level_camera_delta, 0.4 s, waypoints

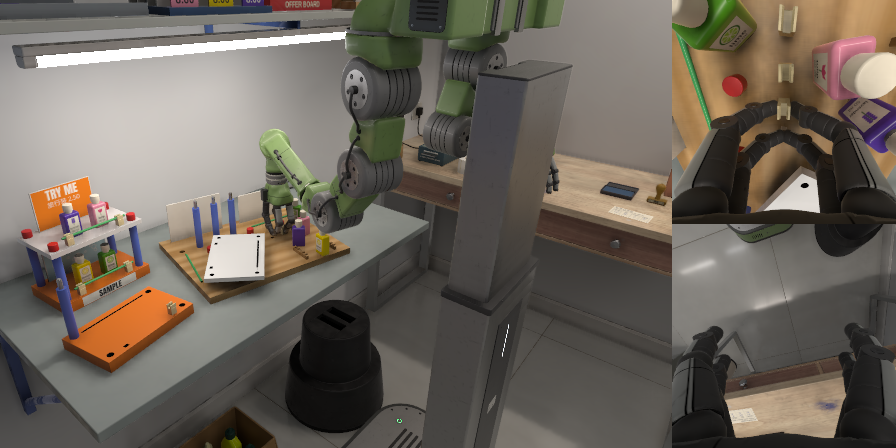R 643 551 1480, 0 100 0, -59 0 80, 126, tips 18 -74 147, 18 74 147, -18 74 147, -18 -74 147. L -154 639 1273, 0 100 0, 61 0 -79, 6, tips 18 10 146, 18 -12 146, -18 -5 145, -18 5 145. Base. Camera 677, 1 44 90, 100 -2 0

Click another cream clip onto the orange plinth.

R500500500500500500500m500500500r500500500 L499491500500500500494t500474485i500537476m500532478r500468478 B500500500
